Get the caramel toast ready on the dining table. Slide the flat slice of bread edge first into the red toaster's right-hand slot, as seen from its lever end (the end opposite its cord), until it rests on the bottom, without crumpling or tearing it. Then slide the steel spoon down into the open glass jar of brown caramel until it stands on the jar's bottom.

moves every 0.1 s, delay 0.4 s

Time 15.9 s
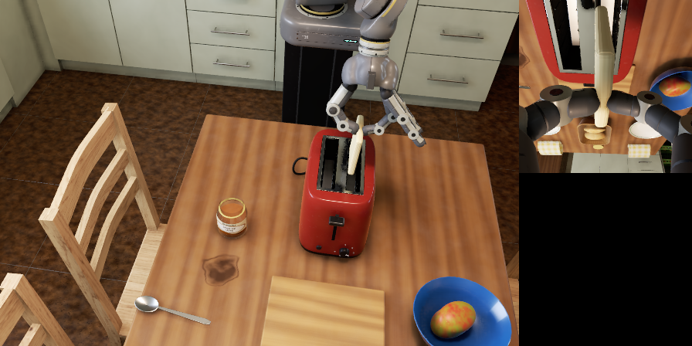C546 R556694469495595470599500484006t500483658i530621661m500511660r470621661e548575572

hold
hold
hold
hold
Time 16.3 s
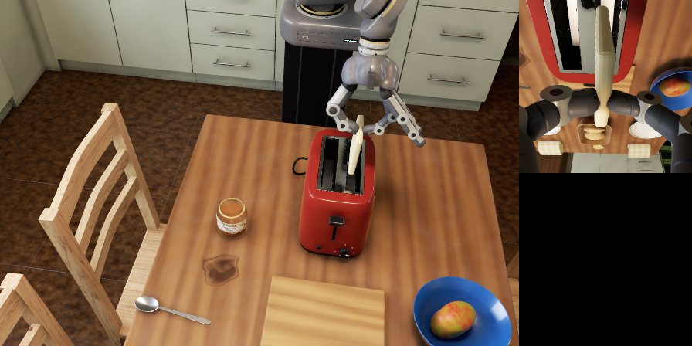C546 R556694469495595470599500484006t500483658i530621661m500511660r470621661e548575572

hold
hold
hold
hold
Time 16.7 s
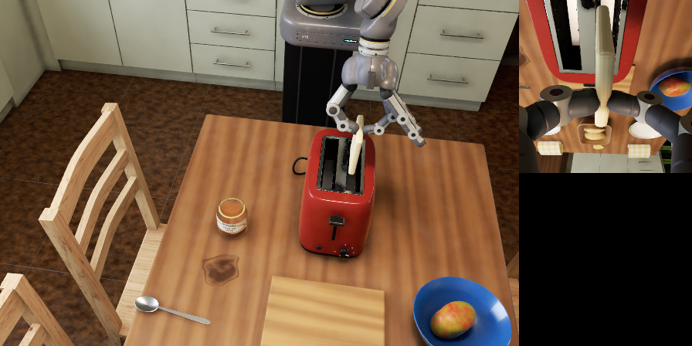C546 R556694469495595470599500484006t500483658i530621661m500511660r470621661e548575572

R501503503
R502507505
R502511507
R502514507
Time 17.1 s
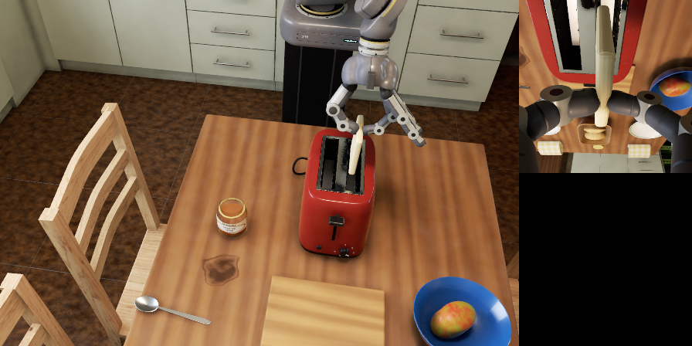C546 R556694469495595470599500484006t500483658i530621661m500511660r470621661e548575572

R502517505
R501517502
R500518501
R500518500
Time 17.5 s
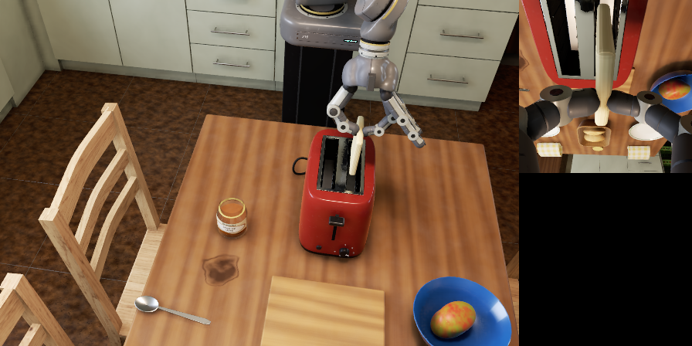C546 R557697471495595470599500484006t500483657i530621661m500511660r470621661e549575572

R500519500
R499519500
R499519500
R500519500499500500500
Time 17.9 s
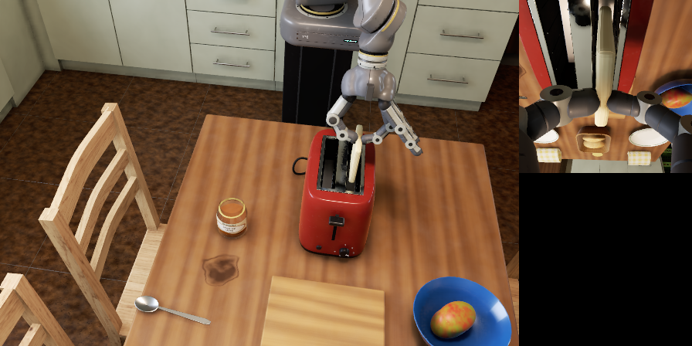C546 R557705472495595470599500484006t500483657i530621661m500511660r470621661e550576567

R500517501
R500514501i500503497r500503497
R499509500t500497500m500504500
Rt500491501i500505496m500512501r500505496
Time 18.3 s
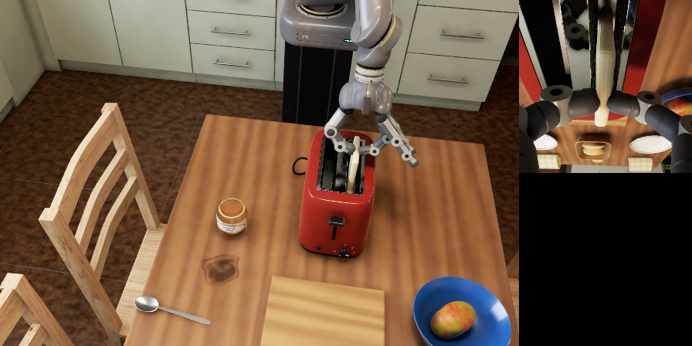C546 R557714472495595470599500484006t500483657i530621661m500511660r470621661e551579562

R500501500t500486502m500517500
Rm500514500
Rt500492501
Rt500496500
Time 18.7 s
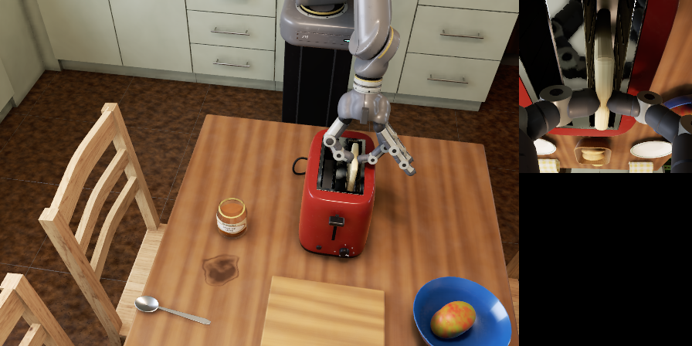C546 R557719472495595469599500484006t500482657i530620661m500512660r470620661e551580559

Rt500498499
Rm500501500
hold
hold
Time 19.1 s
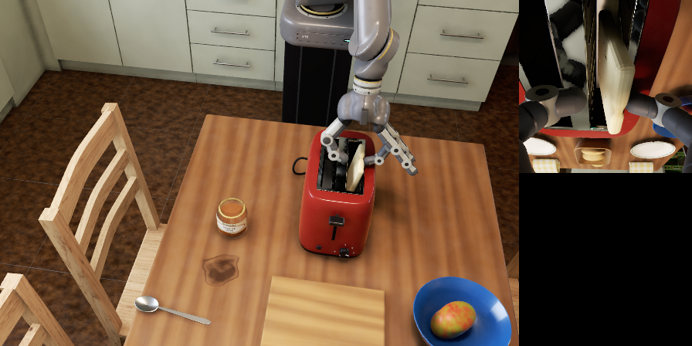C546 R557720472495595469599500484035t500470659i530625657m500528660r470625657e551580559

hold
R500496500
R500492500
R499485500
R496480498500501500500t500496500m500504500
R491476492500502500500t500492506m500512511
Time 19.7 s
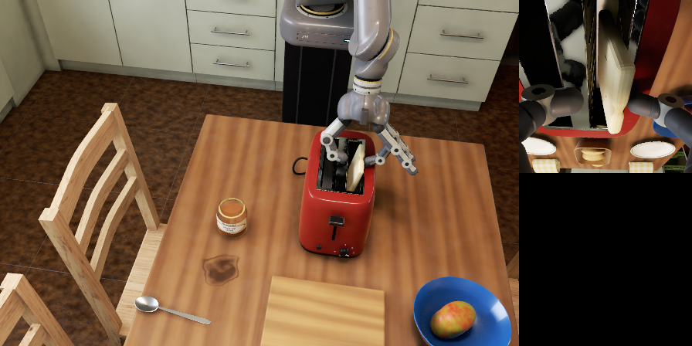C546 R557719472495595469599500484038t500468658i530625656m500530660r470625656e551580560

R485475487500503501500t500485516m500519518
R477478481499504501500t500483517m500516515
R469482477499506501500t500488511m500509507
R462489476499507501500
